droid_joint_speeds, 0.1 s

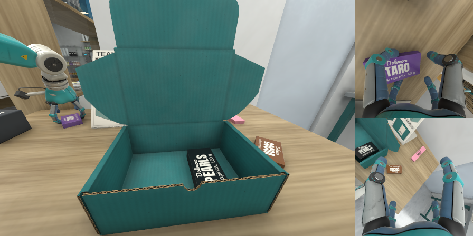R joints 15 87 43 144 -77 93 -40, 316 -337 324, 66 18 -73, 20 -98 -5, 126, tips 0 -73 123, 72 0 123, 0 72 123, -72 0 123. L joints 80 51 -87 60 -104 64 117, 654 406 30, 30 25 -92, 4 96 28, 77, tips 0 43 123, 48 0 123, 0 -47 123, -43 0 123. Torso joints 367. Base. Head -4 24. Camera 169 -7 212, 91 -7 -41, -7 -100 0

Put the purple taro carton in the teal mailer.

[0.00, -0.02, 0.03, 0.01, 0.01, 0.02, 0.00, 0.00, 0.000, 0.000, 0.000, 0.000, 0.000, 0.000, 0.000, 0.000, 0.000, 0.000, 0.000, 0.000, 0.07, 0.08, 0.02, 0.11, 0.01, 0.08, 0.02, 0.51, 0.000, 0.000, 0.000, 0.000, 0.000, 0.000, 0.000, 0.000, 0.000, 0.000, 0.000, 0.000, 0.000, 0.000, 0.000, 0.00, 0.00, 0.00]
